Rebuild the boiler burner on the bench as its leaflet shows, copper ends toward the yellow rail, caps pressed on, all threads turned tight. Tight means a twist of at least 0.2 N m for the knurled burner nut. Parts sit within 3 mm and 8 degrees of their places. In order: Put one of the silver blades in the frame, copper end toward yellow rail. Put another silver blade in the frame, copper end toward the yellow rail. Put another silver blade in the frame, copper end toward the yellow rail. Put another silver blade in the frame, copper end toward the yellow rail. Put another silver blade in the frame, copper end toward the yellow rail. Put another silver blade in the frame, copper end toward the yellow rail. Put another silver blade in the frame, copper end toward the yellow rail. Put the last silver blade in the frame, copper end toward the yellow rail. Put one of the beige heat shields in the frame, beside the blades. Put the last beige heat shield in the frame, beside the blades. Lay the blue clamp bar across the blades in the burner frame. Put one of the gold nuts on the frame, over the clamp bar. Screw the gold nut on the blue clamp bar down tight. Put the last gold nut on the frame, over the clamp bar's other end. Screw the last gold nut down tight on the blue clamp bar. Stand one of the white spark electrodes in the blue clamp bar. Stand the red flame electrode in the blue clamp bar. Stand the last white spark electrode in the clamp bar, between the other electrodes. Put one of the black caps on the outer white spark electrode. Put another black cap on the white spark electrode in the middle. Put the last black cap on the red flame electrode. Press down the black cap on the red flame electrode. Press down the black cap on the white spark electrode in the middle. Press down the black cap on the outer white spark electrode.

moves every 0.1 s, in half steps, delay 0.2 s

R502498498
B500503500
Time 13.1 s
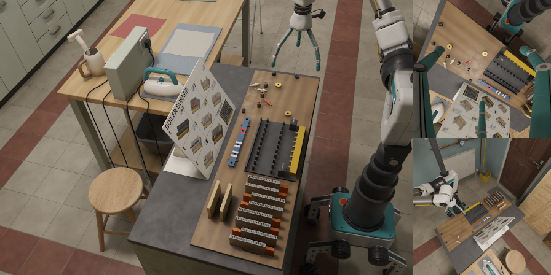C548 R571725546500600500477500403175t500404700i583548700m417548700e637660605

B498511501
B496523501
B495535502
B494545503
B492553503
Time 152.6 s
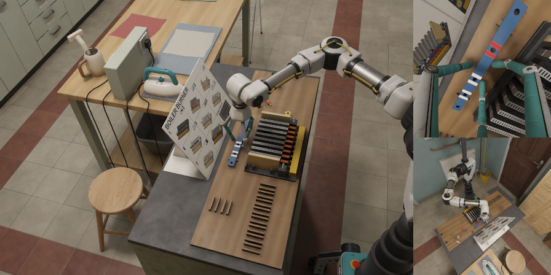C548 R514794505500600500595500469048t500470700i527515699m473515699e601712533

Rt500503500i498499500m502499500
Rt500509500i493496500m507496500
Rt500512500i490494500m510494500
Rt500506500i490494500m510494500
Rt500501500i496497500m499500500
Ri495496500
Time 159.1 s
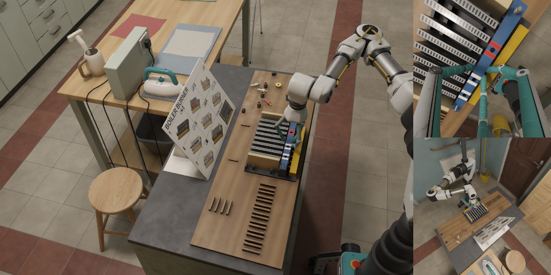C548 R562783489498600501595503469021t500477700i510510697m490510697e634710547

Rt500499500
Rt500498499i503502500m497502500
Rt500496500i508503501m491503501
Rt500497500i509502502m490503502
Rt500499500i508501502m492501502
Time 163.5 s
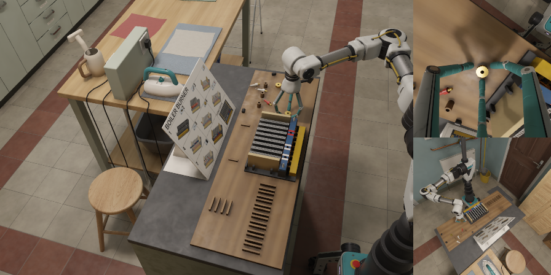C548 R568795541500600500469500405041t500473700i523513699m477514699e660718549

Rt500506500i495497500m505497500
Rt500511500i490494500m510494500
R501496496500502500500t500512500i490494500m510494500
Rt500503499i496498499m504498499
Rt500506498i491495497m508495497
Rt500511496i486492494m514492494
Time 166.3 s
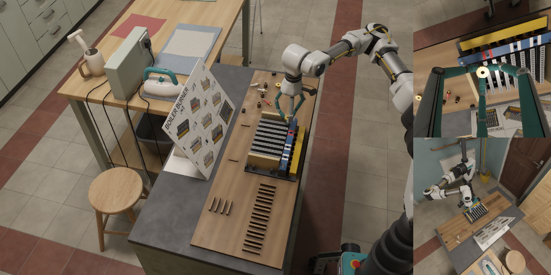C548 R560769504500600500406500466020t500484699i515509699m486509699e639710548

R478496382498568500500
R478496380498564500500
R478498378500560500500
R478500380500554500500
R479504388500544502500e419480458
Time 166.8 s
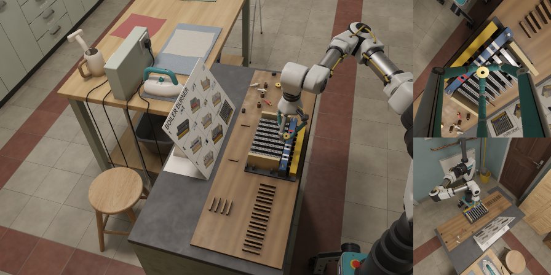C548 R555768479500600500401500514020t500484699i515509699m486509699e620705542

R482508404498534502500e434484463
R487518431498522502500
R494524458498512500500
R496518480
Rt500509497i484491494
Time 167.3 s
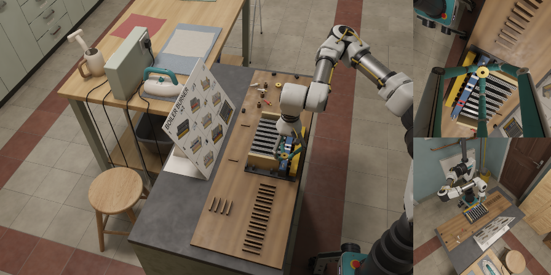C548 R551771461500600501407499537020t500484699i515509699m486509699e605702534

hold
hold
R502500498
R504504497
R504508497
R504510497
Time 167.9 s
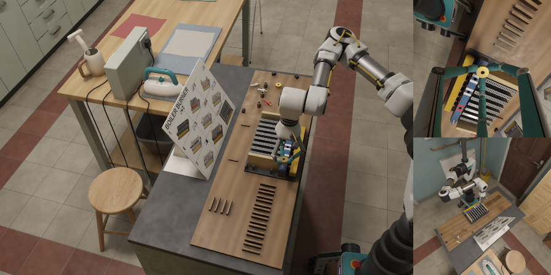C548 R551773460500600500407500538020t500484698i515509699m486509699e605703534

R502510498
R502508498
R502508498
R502510498
R502510498
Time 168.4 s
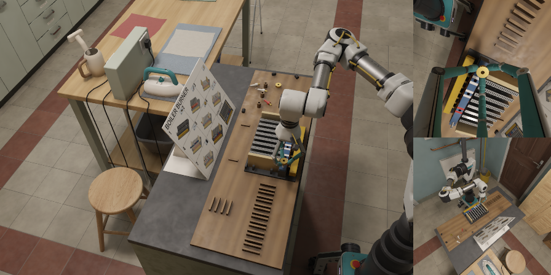C548 R551775460500600500407500538020t500484698i515509699m486509699e605704534

R502512498
R502512498
R502512498
R502510498
R502508498
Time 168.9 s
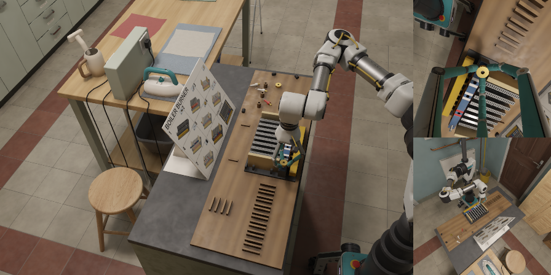C548 R551778460500600500407500538020t500484698i515509699m486509699e604706534

hold
hold
R502498498
hold
hold
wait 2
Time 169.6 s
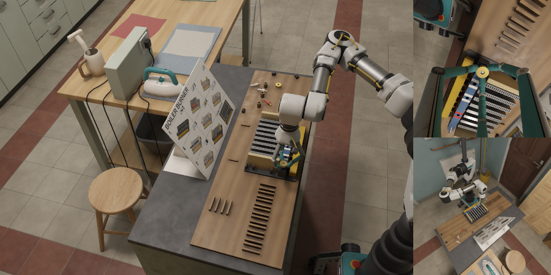C548 R551779460500600500407500538020t500484698i515509699m486509699e605706534

hold
R504498497500528500500
R503498495500556500500
R501498496500576500500i483492493m514494495
R501498496500578500500
R501498496500556500500
hold
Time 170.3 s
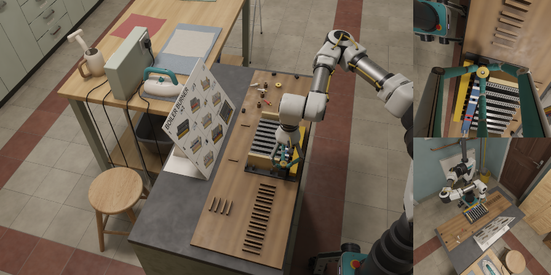C548 R551779460500600500424500564020t500484698i515509699m486509699e604706534

hold
hold
hold
R500496500t500506499i487494496m510494497
R498494502t500502500i496498499m503498499
R495492507t500499500i501500500m500501500
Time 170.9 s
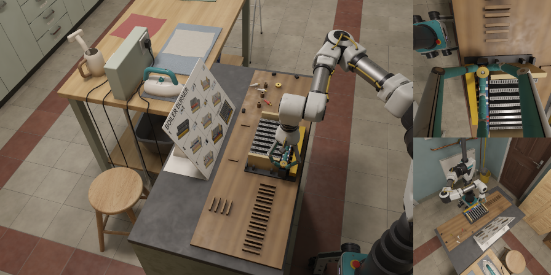C548 R551779460500600500437500577021t500484698i515509699m486509699e604706534

R492492510i501501500m499501500
R491490516505490507500t500500499i501502500m498502500
R493488518508478513500t500501499i502502500m497502500e521496512
R495486517514466520500t500500499i505503500m494503500e523494512
R497484517516460521500t500495498i510506500m490505500
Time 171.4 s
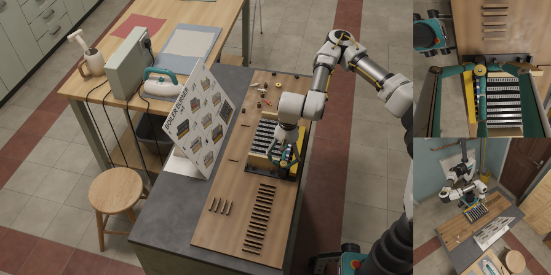C548 R549778462497600502433497574031t500474700i517510699m484510699e606706535

R495484515518458523500t500490498i514508500m486507500
R492486514518460521500t500485498i516509500m484509500
R493488516517464517500t500481499i516509500m484509500
R489490518515472514500t500479499i516509500m484509500
R484494523510482508500t500490501
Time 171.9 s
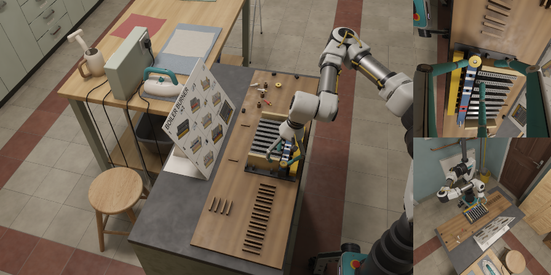C548 R547776466480597510416478550074t500453698i537521699m464521699e609705537

R478496522t500499501
R475498507t500504501
R477498488
R489498474
R499498474
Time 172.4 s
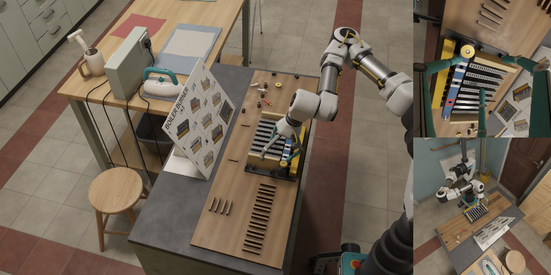C548 R542775470476596512414473543096t500445699i547527699m454527699e609706537

R505496473
R501496473m499500501
R497498472t500503501e491496496
R491498475e491496496
R486498480t500506501e488496492
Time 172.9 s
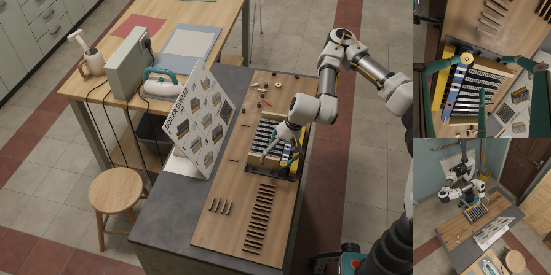C548 R542775465476596512413473542099t500442699i547527699m453527700e605705535

R483498487t500507500
R480498493t500509500
R480496500t500510500
R481496508t500511500
R482498511t500513500
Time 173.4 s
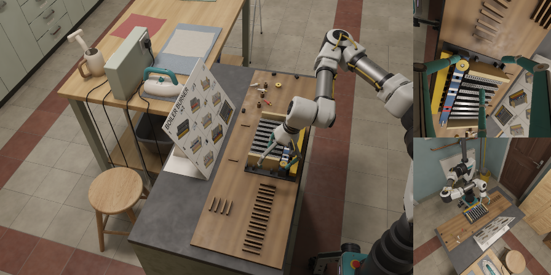C548 R539775462476596512413473542100t500440700i547527699m453527700e602704532

R475498509t500514500
R474498501t500515500
R501498484t500514500
R539498467t500499500
R568496485t500493500
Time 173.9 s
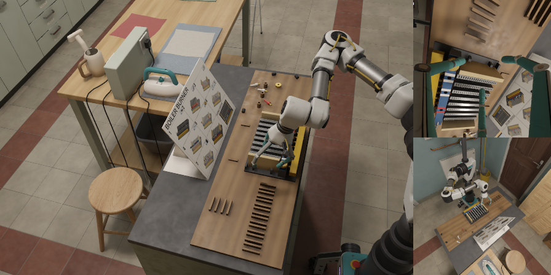C548 R535775463476596512414473543090t500454700i547527699m453527700e601705532

R571496520t500491500
R539498556e571506544
R500498565
R477498541
R476500504
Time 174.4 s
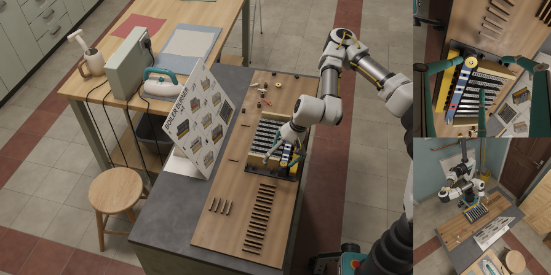C548 R545775466475596512414472543096t500446700i547527699m453527700e607705535

R489498482
R499498474
R503496473
R501496471
R495496472
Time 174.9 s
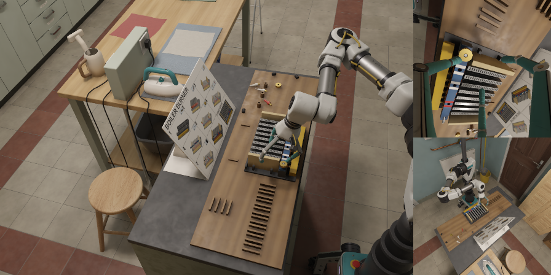C548 R542775468476596513413473542097t500444700i547527699m453527700e607705536

R491498475
R486498480t500505500
R483498485t500507500
R480496491t500508500
R480496500t500509500
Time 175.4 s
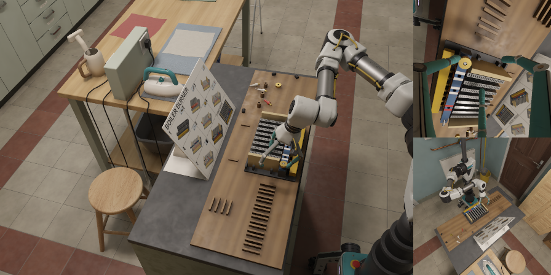C548 R541775463476596512413473542099t500441699i547527699m453527700e603705533

R481498508t500510500
R482498511t500512500
R473498509t500514500
R472498501t500515500
R501498484t500515500
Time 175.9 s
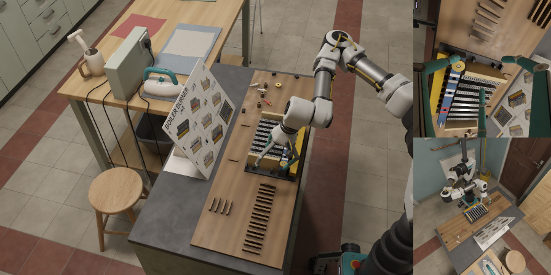C548 R537775462476596512414474543099t500440699i547527699m453527700e602705532

R541498466t500501500e498490498
R568496485t500493500
R569496520t500492500
R536496554t500494500
R500498567
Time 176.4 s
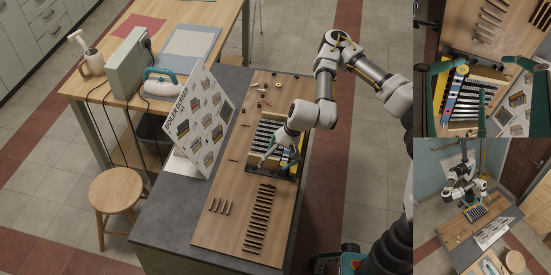C548 R543775462475596513414472543094t500448699i547527699m453527700e604704533

R485498550
hold
R497498505
hold
hold
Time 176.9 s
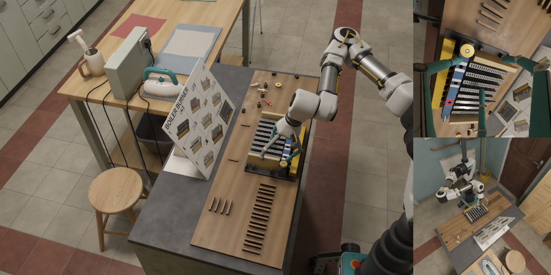C548 R543775471476596512414473543096t500446699i547527699m453527700e611706538

R494498487
R490496477
R493496473
R501498473
R505496473
R503496471
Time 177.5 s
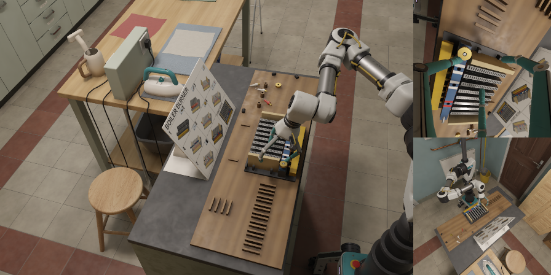C548 R542775469476596513413473542096t500445699i547527699m453527700e608706536

R495498472
R491498475t500504500
R487498482
R483498487t500507501
R480498493t500508501
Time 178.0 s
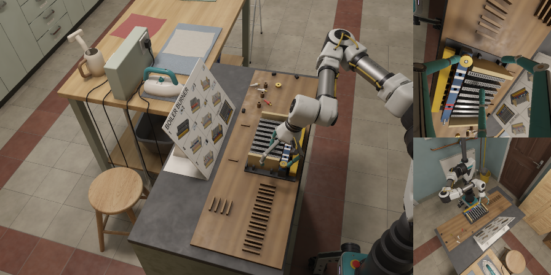C548 R542775464476596512413473542099t500441699i547527699m453527700e604705533

R480498500t500509501
R481498508t500511500e504498501
R482498511t500512500
R475498509t500514500
R474500501t500515500
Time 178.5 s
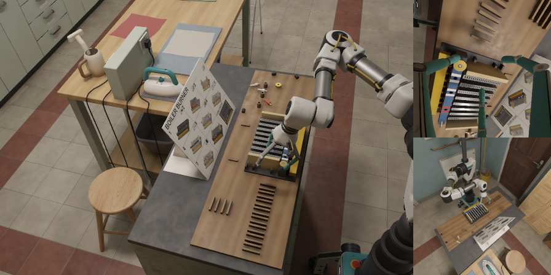C548 R538775462476596512414474543100t500439700i547527699m453527700e602705532

R501500484t500514500
R539498467t500501500
R567496486t500493500
R569496522t500492500
R539498556t500494500
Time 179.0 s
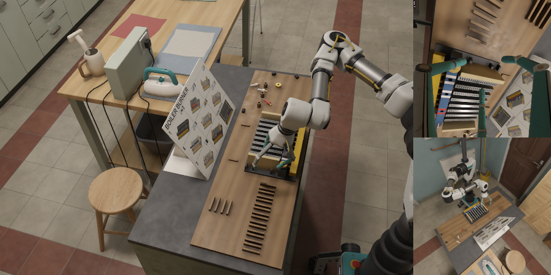C548 R538776460476596512414473543091t500453700i547527699m453527700e601705532

R502498565e559510536
R479498538e527500515
R474498505
R488498480
R500496476
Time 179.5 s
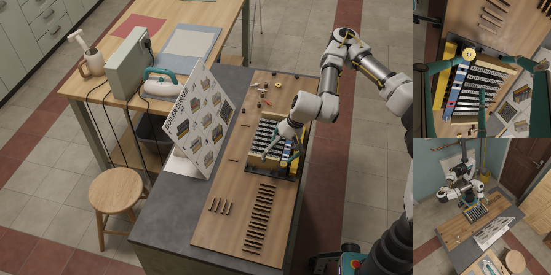C548 R543776470475596512414473543096t500446700i547527699m453527700e610706537

R503496473
R501496471
R497498472
R491498475t500504500
R486498480t500505500
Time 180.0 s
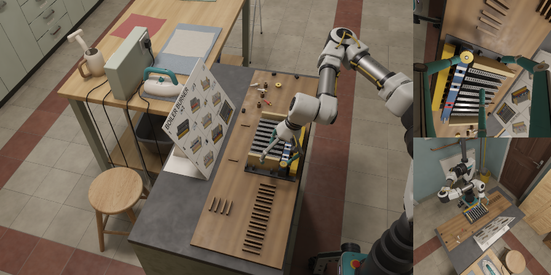C548 R542776466476596513413473542098t500442700i547527699m453527700e605705535

R483498485t500507500
R480498491
R480498500t500509500
R481496508t500510500
R480498512t500512500
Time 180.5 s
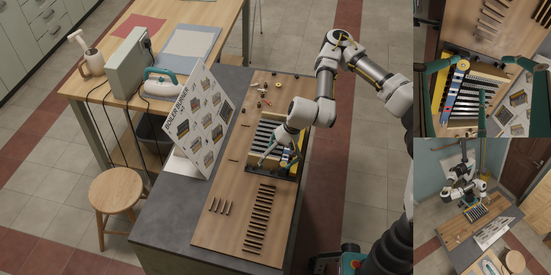C548 R540776463476596512413473542099t500440699i547527699m453527700e602705532

R473498507t500514500
R471498499t500516500
R501498484t500515499
R541498466t500500499
R568496485t500493500
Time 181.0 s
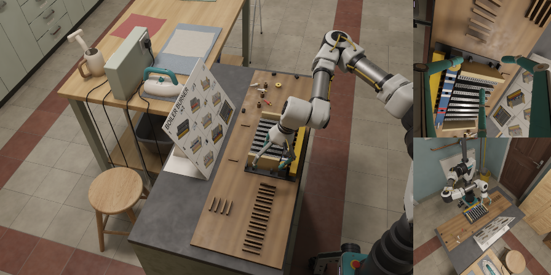C548 R534776463476596512414473543091t500453699i547527699m453527700e600705531

R569496520t500492501e556504537
R537498556t500495501e571504544
R502498565
R479500538t500499500
R476498504
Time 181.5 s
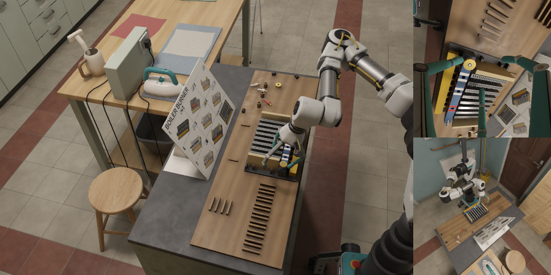C548 R545775466475596512414472543095t500446700i547527699m453527700e609705537

R489498482
R500496476
R503496473
R501496471
R497498472t500502500
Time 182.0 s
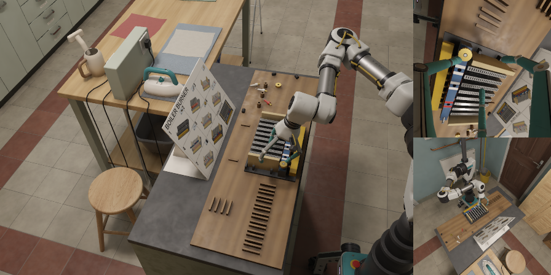C548 R542776468476596513413473542096t500445699i547527699m453527700e607705536

R491498475t500504500
R486498480t500505500
R483496485t500506500
R480496491t500508500
R480496500
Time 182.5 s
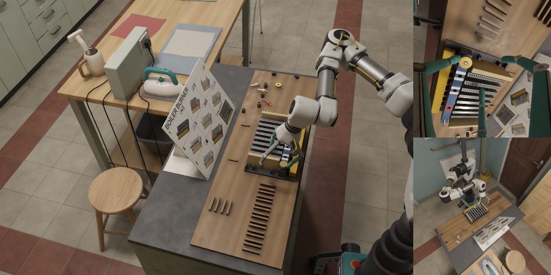C548 R541776463476596512413473542099t500441699i547527699m453527700e603705533

R479498506t500510501
R480498512t500512501
R473498507t500514500
R471498499t500516500
R501498484t500515500
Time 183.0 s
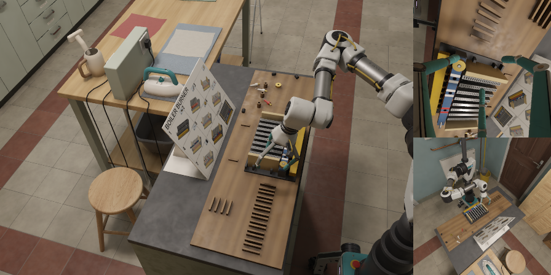C548 R537776462476596512414474543100t500439700i547527699m453527700e602705532

R539498468t500501500
R568496485t500493500e526498518
R569496520t500492500e556502537
R536498554t500494500e571506546
R502498567
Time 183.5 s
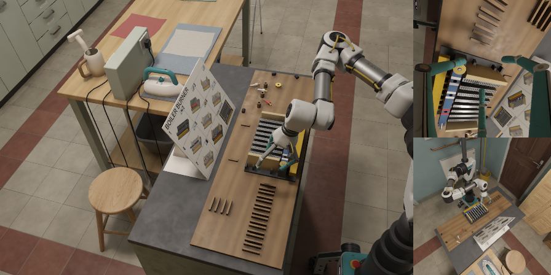C548 R542776461475596512414472543093t500449700i547527699m453527700e603705533

R485498550
R488500525
hold
hold
hold
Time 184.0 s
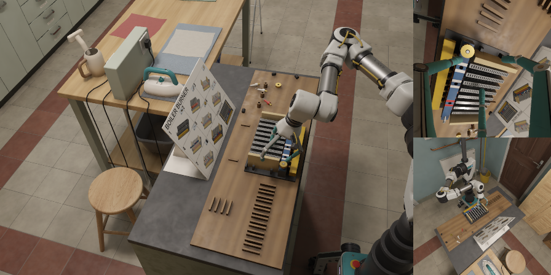C548 R543776471476596512414473543096t500446700i547527699m453527700e611706538

R496496487
R490496477
R493498473
R499498474
R504498475
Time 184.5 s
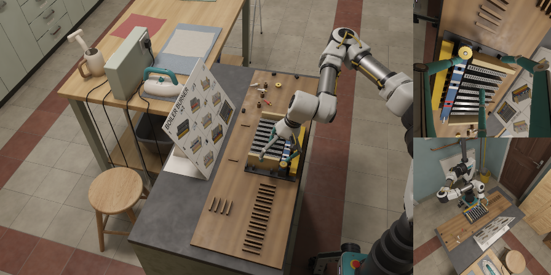C548 R541776469476596513414473542096t500446700i547527699m453527700e608706536

R501498471
R497498472
R491498475t500503500
R486498480t500505500
R483496487t500506500
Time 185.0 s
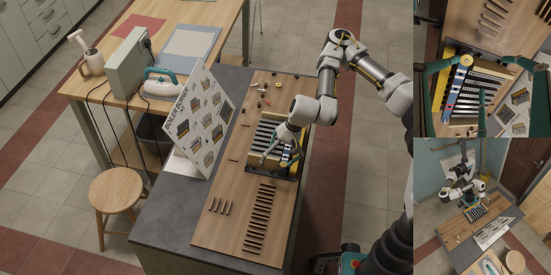C548 R542776465476596513413473542099t500441699i547527699m453527700e604705534

R480496491t500508500
R480498500
R479498506t500510500
R480498512t500512500
R473498507t500513500
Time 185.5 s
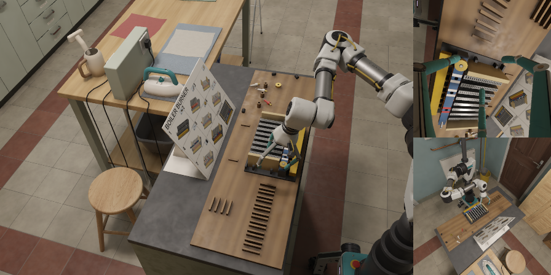C548 R539776462476596512413474543100t500439699i547527699m453527700e602706532

R474498501t500515500
R501498484t500514500e491494494
R541498466t500500501e495490495
R568496485t500493500
R569496522t500492500
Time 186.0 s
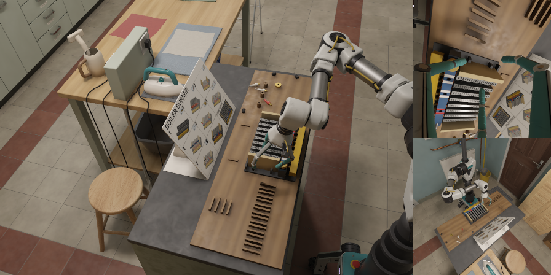C548 R537776461476596512414473543090t500454699i547527699m453527700e600705531

R537498556
R500498565
R479500538
R476498504
R489498482
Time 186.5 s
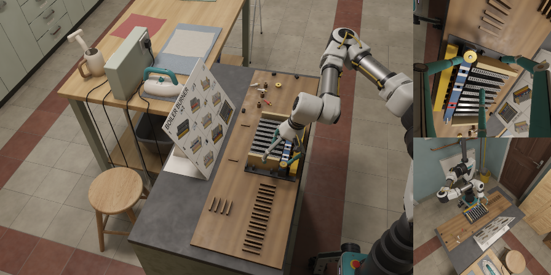C548 R543776470475596512414473543096t500446699i547527699m453527700e610706537

R500496476
R503496473
R501496471
R495498472
R491498475t500504500
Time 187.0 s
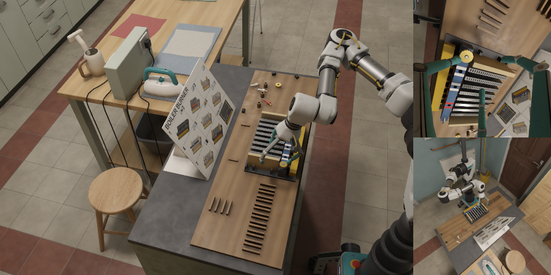C548 R542776467476596513413473542098t500443699i547527699m453527700e606706535

R486498480
R483498487t500507501
R480498493e498498498
R480498500t500509501e502496502
R481496506t500510500
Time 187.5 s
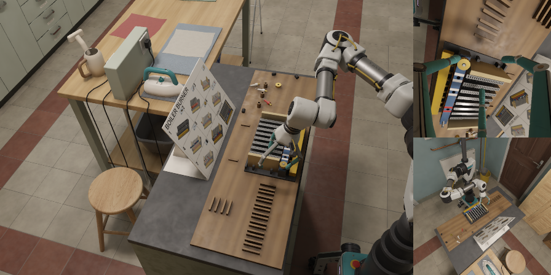C548 R540776463476596512413473542099t500440700i547527699m453527700e602706533

R479498510t500512500
R473498507t500514500
R472498501t500516500
R501498484t500515499
R541498466t500500499
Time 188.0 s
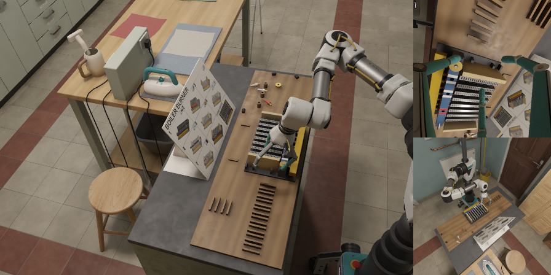C548 R535776463476596512414473543092t500451700i547527699m453527700e601705532

R568496485t500493500
R569496522t500492501
R537498556
R500498565t500498500
R479500538
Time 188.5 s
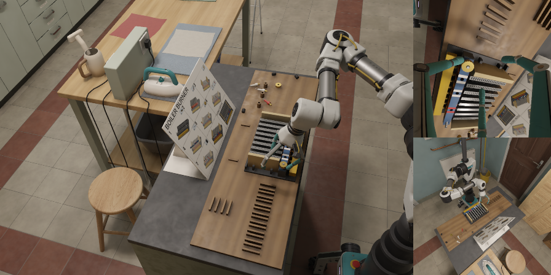C548 R545776464475596512414472542095t500447700i547527699m453527700e607706536

R476498504e498496498
R488498480
R500496476
R503496473
R501496471
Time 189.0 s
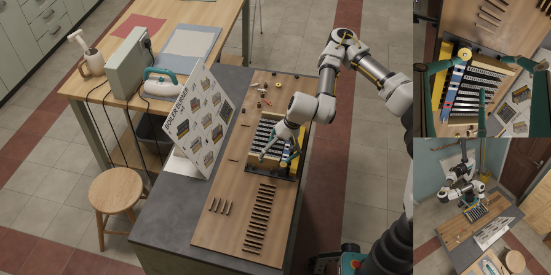C548 R542776469476596513413473542096t500446700i547527699m453527700e608706536

R497496472
R491498475
R486498480t500505500
R483498485t500506500
R480498491t500508500
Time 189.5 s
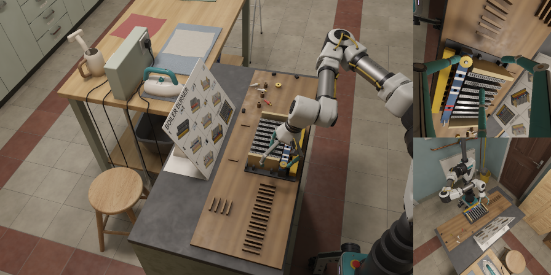C548 R541776464476596513413473542099t500441699i547527699m453527700e604705534

R479498498t500509500
R479498506t500510500
R480498512t500511500
R473498509t500513500
R474498501t500514500
